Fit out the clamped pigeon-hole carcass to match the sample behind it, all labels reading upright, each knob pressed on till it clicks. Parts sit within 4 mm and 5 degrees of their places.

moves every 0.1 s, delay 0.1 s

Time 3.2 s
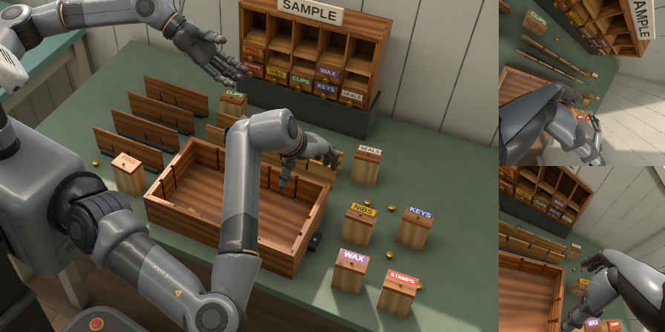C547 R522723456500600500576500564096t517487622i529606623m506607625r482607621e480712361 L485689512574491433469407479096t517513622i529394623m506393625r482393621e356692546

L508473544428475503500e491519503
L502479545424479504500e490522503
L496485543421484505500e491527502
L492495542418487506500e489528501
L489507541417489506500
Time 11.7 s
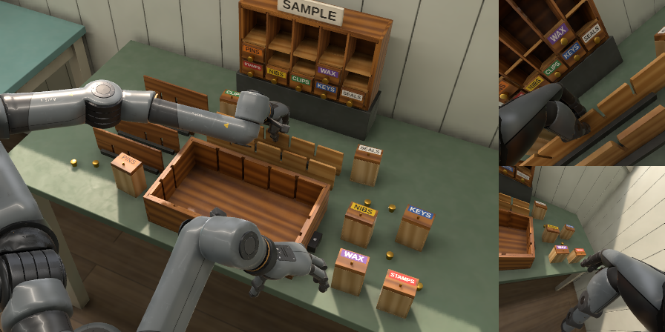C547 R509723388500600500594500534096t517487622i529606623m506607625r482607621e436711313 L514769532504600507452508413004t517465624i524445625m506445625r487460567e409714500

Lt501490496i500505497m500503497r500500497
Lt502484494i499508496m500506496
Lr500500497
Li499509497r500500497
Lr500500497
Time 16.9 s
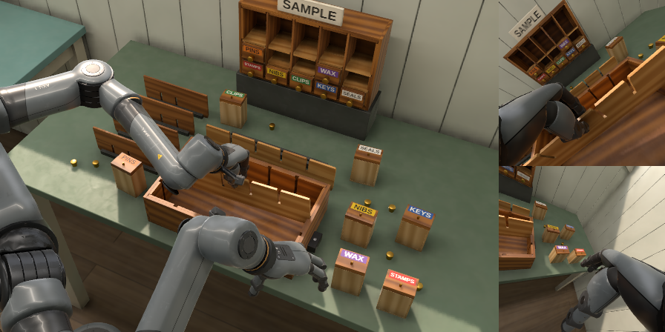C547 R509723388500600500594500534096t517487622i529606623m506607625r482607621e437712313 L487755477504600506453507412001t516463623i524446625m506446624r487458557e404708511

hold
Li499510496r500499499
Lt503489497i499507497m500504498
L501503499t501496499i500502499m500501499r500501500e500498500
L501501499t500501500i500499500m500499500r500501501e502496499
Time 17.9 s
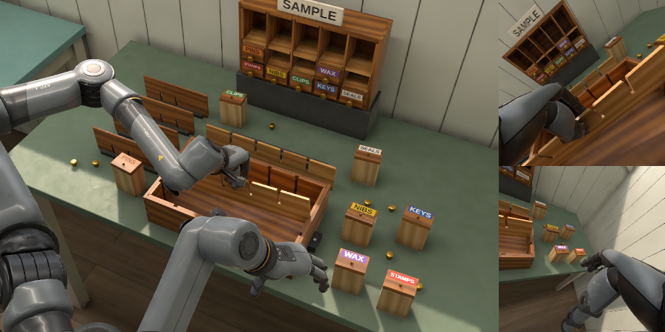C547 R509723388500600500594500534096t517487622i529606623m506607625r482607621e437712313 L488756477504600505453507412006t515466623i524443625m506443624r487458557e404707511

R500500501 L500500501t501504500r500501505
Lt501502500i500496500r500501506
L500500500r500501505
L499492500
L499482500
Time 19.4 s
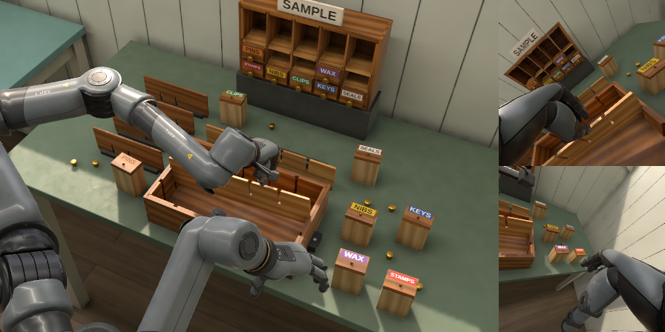C547 R509723388500600500594500534096t517487622i529606623m506607625r482607621e437712313 L505742467502600505453506412005t517465623i524445625m506443624r487460567e414699491

L503510500t500496500m500504500
L500505501t500496500
Lt500496500
Lt500499499i500502499
Lt501489496i499507497m500506497r500500498
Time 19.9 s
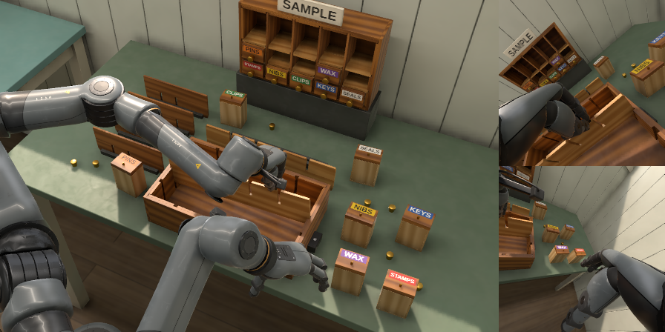C547 R509723388500600500594500534096t517487622i529606623m506607625r482607621e437712313 L508746466503600506453506412000t517461624i524448625m506448624r487460567e415701488

L500505501t503478490i499513494m500511494r500500497
L499512501501500499500t502480492i499511495m500509495
L499511501t502489496i499507497m500504498r500500497
L500505500t501499500i500502500m500499501r500500497
L500494500t500501500i500501500m500498501r500500497
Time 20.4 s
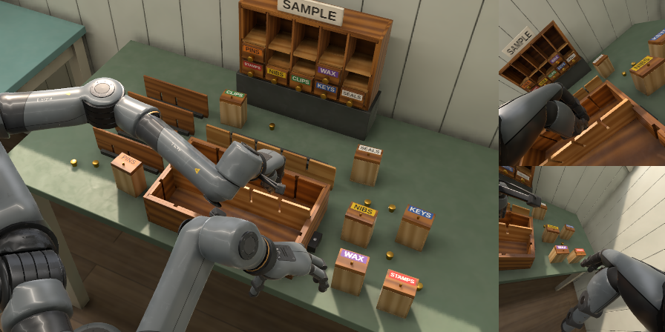C547 R509723388500600500594500534096t517487622i529606623m506607625r482607621e437712313 L508749466504600507453508412000t516458622i524449624m506452623r487460564e415703488

L500487500r500500497
L500488500r500499498
Lr500499499
Lr500499501
Lt500498499m500501500
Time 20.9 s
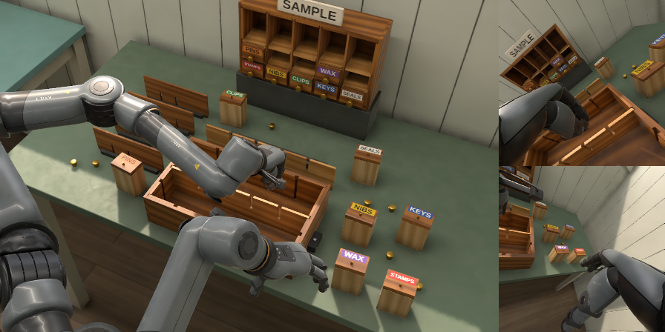C547 R509723388500600500594500534096t517487622i529606623m506607625r482607621e437712313 L508745466504600506453508412000t516460623i524448625m506450624r487459560e415701488

hold
L499500500
L499506500
L500512501
L500511500
L500504500i500502499
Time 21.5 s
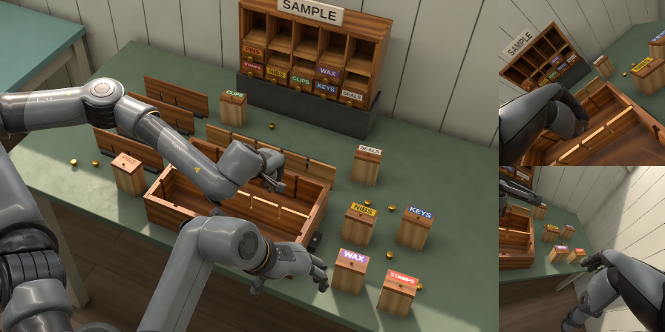C547 R509723388500600500594500534096t517487622i529606623m506607625r482607621e437712313 L508749467504600507453508412000t516460623i524448625m506451624r487459561e415703488

L500495500t501497500e499494501
L499487500
L499488500
hold
hold
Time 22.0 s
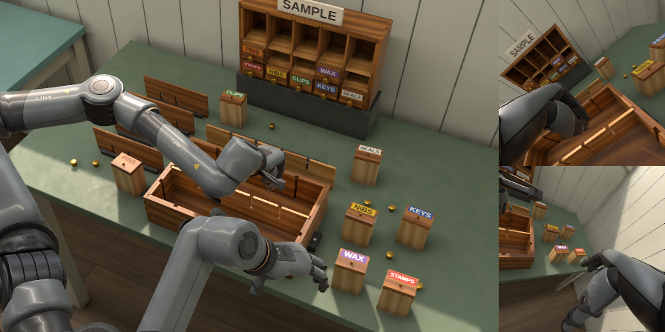C547 R509723388500600500594500534096t517487622i529606623m506607625r482607621e437712313 L508745466504600507453508412000t517460623i524448625m506451624r487459561e415701489

hold
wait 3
L500502510t500498500m500499500
L500505522t500503500i500497500m500494500r500501502
L500509535t500509500i501488501m500488500r500501505
L500511545t500512500i501488501m500487501r500501505
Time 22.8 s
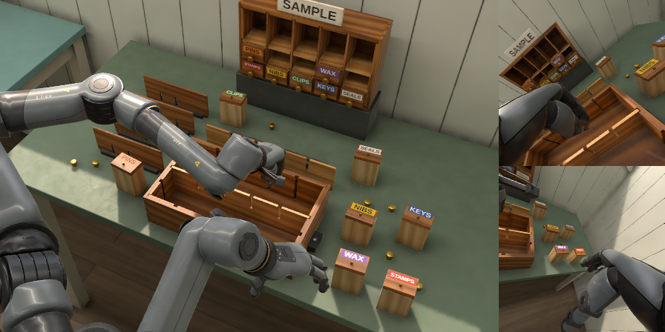C547 R509723387500600500594500534096t517487622i529606623m506607625r482607621e437712313 L508746471504600507453508412000t517460623i524448625m506449624r487459561e414701491

L500513549500501500500i501490500m500490501r500500504
L500513549e487503526
L500513549e490502522
L500512549m500499500
L499512549
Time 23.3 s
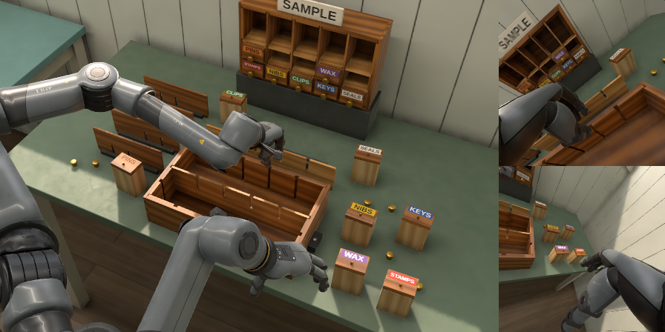C547 R509723388500600500594500534096t517487622i529606623m506607625r482607621e437712313 L508753496504600506452508413019t517471623i525435625m506436625r487460567e408704505

L499511546500500500500
L500510536
L500506525
L500503512
L500500504
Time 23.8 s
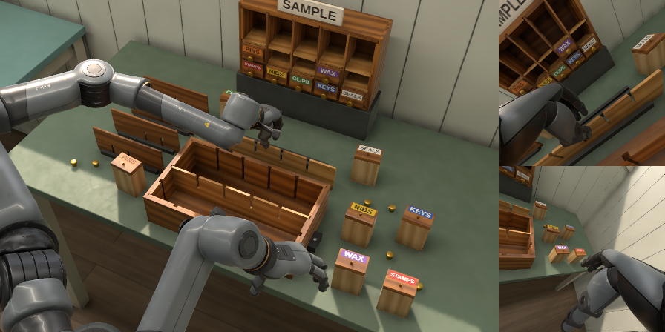C547 R509723388500600500594500534096t517487622i529606623m506607625r482607621e437712313 L508759517503600506452507413020t517472623i525435625m506435625r487459567e404707511

hold
hold
L499507500t500497500i500503500m500503500
L499515499t500495500i500505500m500506500
L499521499500500501500i500505500e501506497
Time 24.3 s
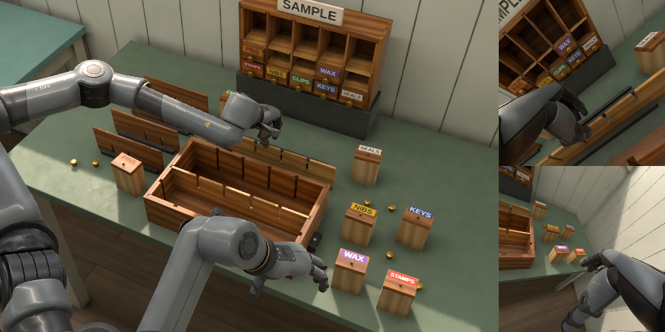C547 R509723388500600500594500534096t517487622i529606623m506607625r482607621e437712313 L508761518504600507452508413018t517471623i525436625m506436625r487459567e404708511

L499521500t500496500i499506500m500506500
L500515500t500496500i499506500m500506500
L500509500t500496500i499506500m500506500
L500504500t500496500i499506499m500506499
Lt500498499i500502499m500502499
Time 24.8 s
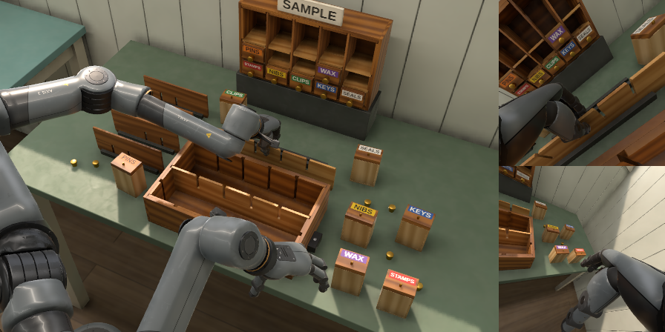C547 R509723388500600500594500534096t517487622i529606623m506607625r482607621e437712313 L508769518503600507452507413004t517465624i524444625m506445625r487459567e404711510

Lt501492497i500504498m500503497r500500498
Lt502486495i500506498m500505497r500500497
Lt502484494i499507497m500507496
Lt502486495m500507497r500500497
Li499508497r500500497
hold
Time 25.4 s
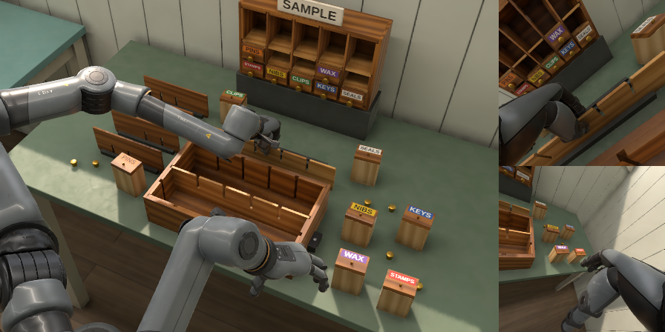C547 R509723388500600500594500534096t517487622i529606623m506607625r482607621e437712313 L508769518503600506452507413001t517463623i524445625m506446624r487459564e404711510

L500498500r500500497
L500487500
L499474499
L497459495r500499497
L494450489e498475507
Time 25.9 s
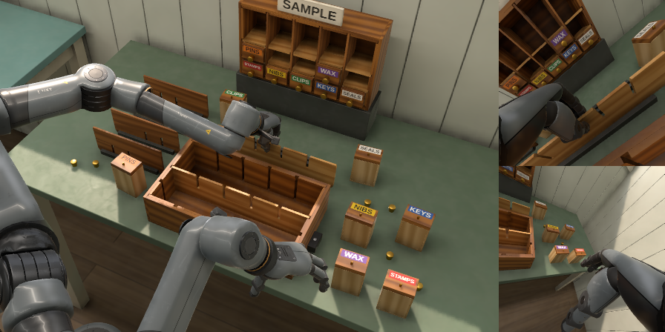C547 R509723388500600500594500534096t517487622i529606623m506607625r482607621e437712313 L508764518503600506452507413001t517463623i524446625m506446624r487459560e404709511

L492446484e498472506
L489450479
L485461469r500499499
L480473460
L477486453
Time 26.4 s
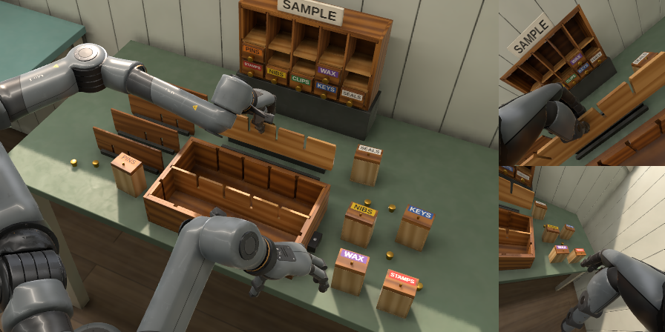C547 R509723388500600500594500534096t517487622i529606623m506607625r482607621e437712313 L503739508504600507452507413001t517463623i524446625m506446624r487458557e402697514

L476496451e502496497
L475503449
L475505450
L475507450e508490488
L476507451e507477487
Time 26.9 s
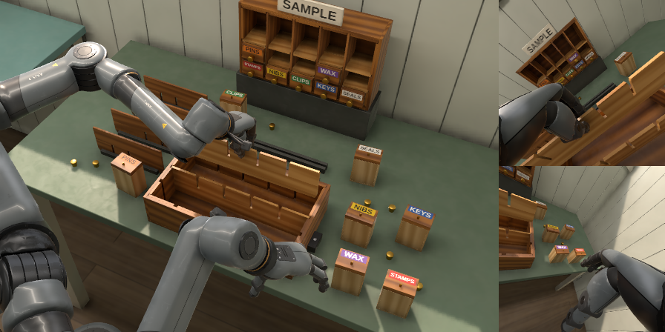C547 R509723388500600500594500534096t517487622i529606623m506607625r482607621e437712313 L490737482504600507452508413001t517463623i524446625m506446624r486457556e403697513

L480505461e506476487
L486504473e505481488
L493502487e502488493
hold
L500500500
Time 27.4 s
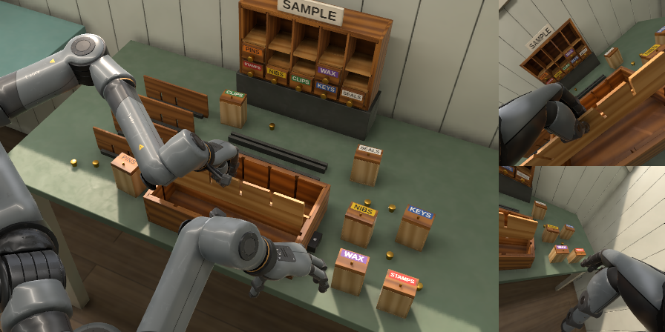C547 R509723387500600500594500534096t517487622i529606623m506607625r482607621e437712313 L481739464503600507452508413001t517463623i524446625m506446624r486457556e406687507

hold
hold
hold
L500499499
hold
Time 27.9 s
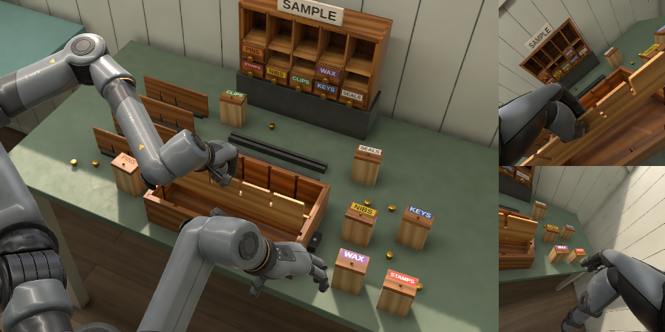C547 R509723388500600500594500534096t517487622i529606623m506607625r482607621e437712313 L481739464503600506452507413001t517463623i524446625m506446624r486457556e406687507

hold
hold
L500506501500501500500
L500511502500502499500
L500512502
L500510501
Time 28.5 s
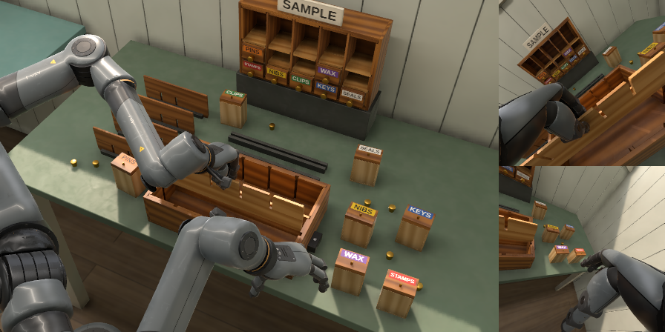C547 R509723388500600500594500534096t517487622i529606623m506607625r482607621e437712313 L481742464503600506451507413001t517463623i524445625m506446624r486457556e406688507

L500509500
L500507500
L500504500
hold
hold
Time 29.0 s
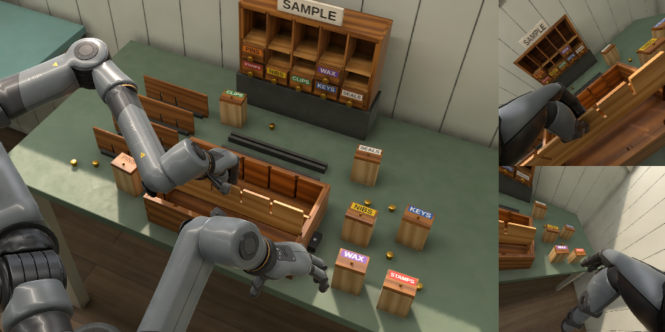C547 R509723388500600500594500534096t517487622i529606623m506607625r482607621e437712313 L481746465504600506450507413001t517463623i524445625m506446624r486457556e406690508

hold
L500503500501500500500
L500508500
L499514500
L499517500500500499500
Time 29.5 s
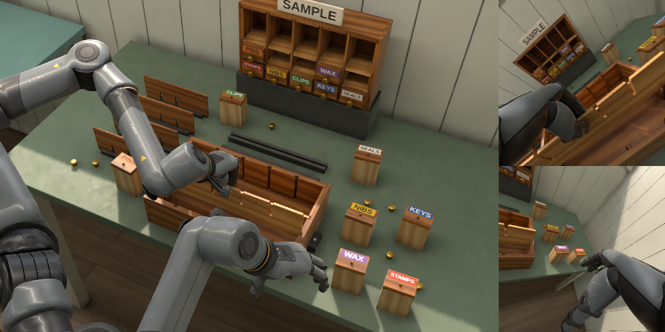C547 R509723388500600500594500534096t517487622i529606623m506607625r482607621e437712313 L481749465504600507450508414001t517463623i524445625m506446624r486457556e406691507

L500519500
L500519500
L500511500
L499504500e500499500
Le500497500
